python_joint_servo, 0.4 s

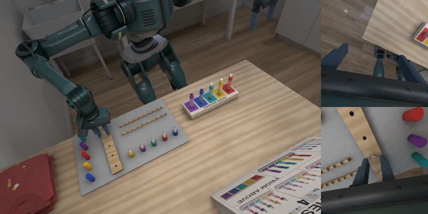R joints 106 98 -119 109 -96 79 -142, 321 -493 54, 0 0 -100, -42 -91 0, 24. L joints 104 54 -88 98 -80 102 -135, 463 278 244, 0 0 -100, 0 -100 0, 110. Torso joints 363. Base. Camera 829 -492 640, -57 32 -75, 62 77 -14
right.servo_j([1.856, 1.702, -2.073, 1.905, -1.680, 1.377, -2.481])
right.gripper.move(0.024)
left.servo_j([1.810, 0.951, -1.531, 1.709, -1.398, 1.782, -2.363])
left.gripper.move(0.110)
torso.move(0.363)
base.move(0.000, 0.000, 0.000)

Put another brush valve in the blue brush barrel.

right.servo_j([1.826, 1.689, -2.099, 1.895, -1.690, 1.321, -2.475])
right.gripper.move(0.020)
